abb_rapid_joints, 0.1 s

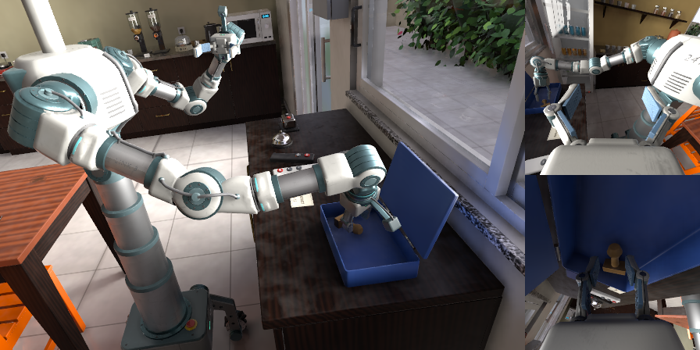R joints 56 18 -17 45 -132 93 64, 651 -259 49, 8 40 -91, -88 -40 -26, 44. L joints 38 37 -7 115 -47 83 -33, 354 132 412, -29 -96 -7, -96 28 9, 96. Torso joints 468. Camera 425 -899 582, 2 87 -50, 99 -9 -12
T_ROB_R: MoveAbsJ [56.1,17.8,-17.4,44.6,-131.7,92.5,64.1], vmax, fine, tool0;
T_ROB_R: g_MoveTo 43.9;
T_ROB_L: MoveAbsJ [38.3,37.0,-7.5,115.4,-46.6,82.5,-33.2], vmax, fine, tool0;
T_ROB_L: g_MoveTo 96.0;
Set_torso [468.3];

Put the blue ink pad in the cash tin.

T_ROB_R: MoveAbsJ [56.2,18.0,-17.1,52.1,-133.8,97.0,64.8], vmax, fine, tool0;
T_ROB_R: g_MoveTo 84.2;
T_ROB_L: MoveAbsJ [38.2,37.0,-7.4,115.5,-46.5,82.6,-33.3], vmax, fine, tool0;
